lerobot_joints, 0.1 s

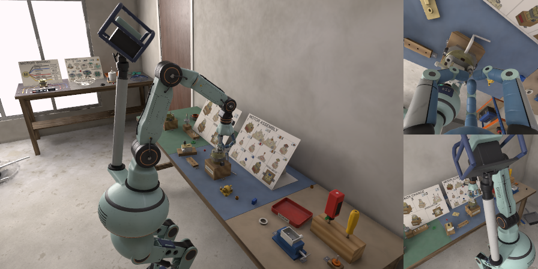R joints 12 4 112 4 54 84, 382 -77 176, -1 2 -100, -15 -99 -2, 9, tips 0 -12 132, 12 6 133, -9 7 131. Torso joints 166. Base. Camera -481 -1025 865, 54 72 -43, 80 -60 1
{"j1.pos": 12.1, "j2.pos": 3.9, "j3.pos": 112.2, "j4.pos": 4.0, "j5.pos": 54.0, "j6.pos": 84.5, "grip.pos": 6, "thumb_x.pos": 0.0, "thumb_y.pos": -12.3, "thumb_z.pos": 132.1, "index_x.pos": 11.7, "index_y.pos": 6.1, "index_z.pos": 133.1, "middle_x.pos": -8.9, "middle_y.pos": 7.2, "middle_z.pos": 131.3, "t1.pos": 166.4, "forward.pos": 0.0, "left.pos": 0.0, "turn_left.pos": 0.0}

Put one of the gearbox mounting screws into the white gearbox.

{"j1.pos": 12.0, "j2.pos": 3.9, "j3.pos": 112.3, "j4.pos": 4.0, "j5.pos": 53.9, "j6.pos": 84.6, "grip.pos": 10, "thumb_x.pos": 0.0, "thumb_y.pos": -15.0, "thumb_z.pos": 133.6, "index_x.pos": 12.5, "index_y.pos": 6.5, "index_z.pos": 133.0, "middle_x.pos": -12.5, "middle_y.pos": 7.8, "middle_z.pos": 133.4, "t1.pos": 166.4, "forward.pos": 0.0, "left.pos": -0.1, "turn_left.pos": 0.0}
